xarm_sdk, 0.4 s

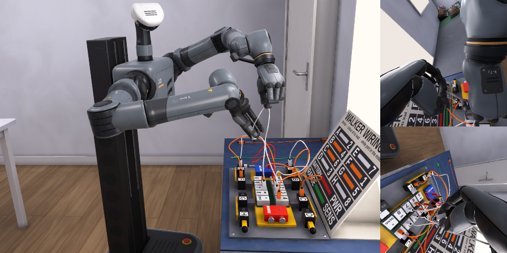R 510 -260 245, 59 -3 -81, -18 97 -17, 0, tips 14 41 122, 25 61 125, 6 53 124, -13 51 121. L 553 -255 334, -1 0 -100, -52 85 0, 0, tips 18 -39 108, 24 -50 109, 6 -45 63, -14 -43 56. Base. Camera 609 -1358 623, -26 92 -30, 97 26 -5
right.set_servo_cartesian([510.2, -260.1, 244.7, -168.3, 34.5, -162.6])
right.set_gripper_position(0)
right.move_thumb(13.6, 41.4, 122.2)
right.move_index(24.7, 60.6, 125.4)
right.move_middle(5.6, 52.8, 123.6)
right.move_ring(-13.0, 51.4, 121.1)
left.set_servo_cartesian([552.7, -255.4, 333.5, 179.9, -0.5, -148.6])
left.set_gripper_position(0)
left.move_thumb(17.8, -38.7, 108.1)
left.move_index(24.2, -50.0, 109.3)
left.move_middle(5.6, -44.8, 63.4)
left.move_ring(-13.6, -42.9, 56.2)
base.move(0.0, 0.0, 0.0)

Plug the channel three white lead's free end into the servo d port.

right.set_servo_cartesian([510.1, -260.1, 244.1, -168.3, 34.5, -162.6])
right.move_thumb(20.5, 68.6, 108.8)
right.move_index(22.7, 38.5, 115.9)
right.move_middle(5.6, 45.8, 120.1)
right.move_ring(-13.5, 52.0, 121.1)
left.set_servo_cartesian([553.2, -255.3, 334.1, 179.9, -0.5, -148.6])
left.set_gripper_position(3)
left.move_thumb(18.9, -49.6, 102.2)
left.move_index(23.2, -39.5, 101.9)
left.move_middle(5.6, -44.3, 63.7)
left.move_ring(-13.4, -42.3, 56.7)
